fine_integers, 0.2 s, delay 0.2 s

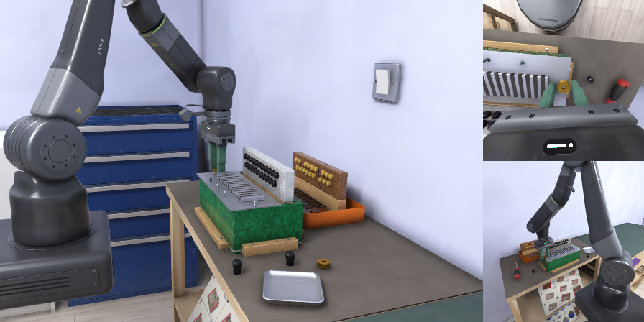R 453 155 111, 0 0 -100, -18 98 0, 32. Base. Camera 161 -893 387, 32 92 -23, 95 -32 1
45311,15451,11132,-2801,31271,40,3231,0,0,0

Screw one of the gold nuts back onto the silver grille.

45300,15472,11173,-2577,31327,12,0,2,1,0
